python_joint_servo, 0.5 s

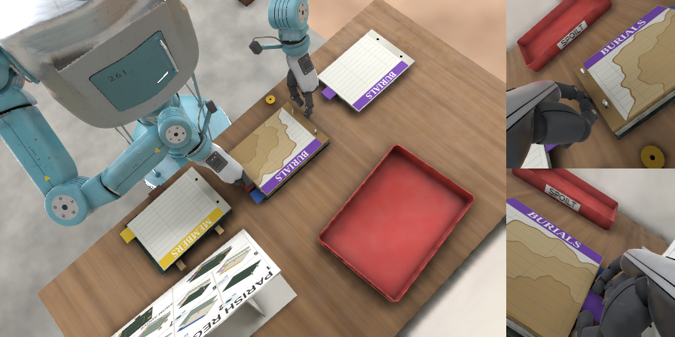R joints 69 13 -73 110 25 -91 81, 491 48 835, -1 21 -98, 100 7 0, 14, tips 17 27 106, 17 68 106, 6 44 67. L joints 125 78 -125 135 63 -61 71, 420 284 859, -20 -15 -97, -98 -7 21, 0, tips 33 -78 94, 29 -110 121, 5 -40 64. Torso joints 212. Base. Camera 806 -39 1711, -32 13 -94, 61 79 -10
right.servo_j([1.199, 0.228, -1.268, 1.916, 0.444, -1.580, 1.415])
right.gripper.move(0.014)
right.move_thumb(0.017, 0.027, 0.106)
right.move_index(0.017, 0.068, 0.106)
right.move_middle(0.006, 0.044, 0.067)
left.servo_j([2.185, 1.364, -2.175, 2.363, 1.107, -1.071, 1.246])
left.gripper.move(0.000)
left.move_thumb(0.033, -0.078, 0.094)
left.move_index(0.029, -0.110, 0.121)
left.move_middle(0.005, -0.040, 0.064)
torso.move(0.212)
base.move(0.000, 0.000, 0.000)

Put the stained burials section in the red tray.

right.servo_j([1.211, 0.216, -1.289, 1.910, 0.446, -1.580, 1.438])
right.gripper.move(0.000)
right.move_thumb(0.019, 0.040, 0.101)
right.move_index(0.019, 0.056, 0.102)
right.move_middle(0.006, 0.044, 0.063)
left.servo_j([2.172, 1.325, -2.167, 2.385, 1.086, -1.081, 1.312])
left.move_thumb(0.033, -0.078, 0.095)
left.move_index(0.029, -0.109, 0.121)
